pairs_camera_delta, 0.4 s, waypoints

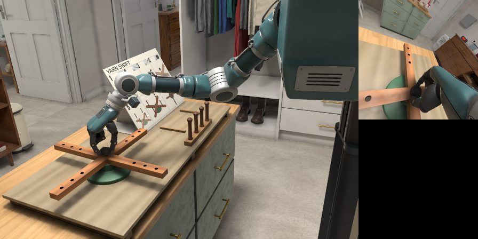R -239 95 1023, 5 91 41, -87 24 -43, 17, tips 14 23 124, 15 66 125, 6 45 63, -11 43 56, -22 42 51. Base. Camera 619, -4 -91 -40

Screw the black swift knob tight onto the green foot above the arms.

position x=-3 y=-1 z=+1 rotation rx=+1.8 ry=+33.3 rz=+15.0 grip=-15 thumb thumb_x=+0 thumb_y=+14 thumb_z=-3 index index_x=+2 index_y=-11 index_z=-3 ring ring_x=+0 ring_y=+0 ring_z=+0 little little_x=+0 little_y=+0 little_z=+0 | base forward=+0 left=-1 turn_left=+0.0
